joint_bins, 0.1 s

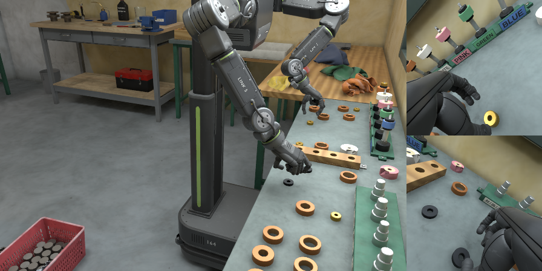R joints -17 95 -41 97 50 8 51, 348 -480 42, 0 21 -98, 100 0 0, 26, tips 13 12 91, 13 66 91, 5 36 62, -8 34 56, -18 33 50. L joints 89 -6 -137 116 44 -81 156, 348 -6 55, -1 -1 -100, -97 -25 1, 38, tips 13 -14 104, 20 -65 105, 5 -65 105, -8 -34 55, -18 -33 50. Torso joints 779. Base. Camera 442 -1351 563, -35 83 -43, 92 39 0

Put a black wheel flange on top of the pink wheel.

124 120 134 123 103 126 147 84 128 128 128 128 128 128 128 128 128 128 128 128 128 128 128 128 128 128 128 128 128 128 122 128 128 128 128 128 128 128 128 128 128 128 128 128 128 128 128 128 128 128
